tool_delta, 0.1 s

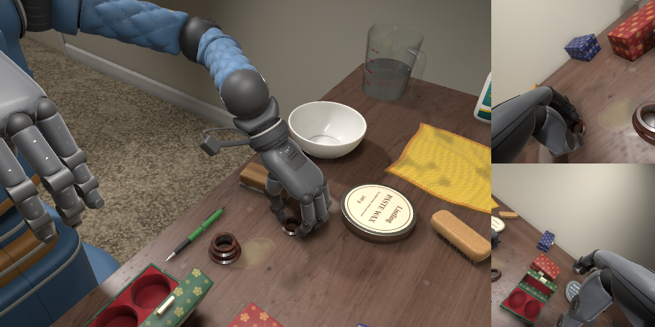R -189 252 286, 0 100 0, 79 0 -61, 96, tips 17 -13 122, 29 106 124, 6 107 125, -18 107 121. L 67 520 471, 0 100 0, -79 0 61, 24, tips 17 -28 123, 25 -69 124, 6 -68 125, -14 -64 121. Camera 539, -1 64 76, 100 2 0

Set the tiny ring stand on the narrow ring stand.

R500500500500500500500 L502501483500500500485t501494498i500503500m500502500r500500500
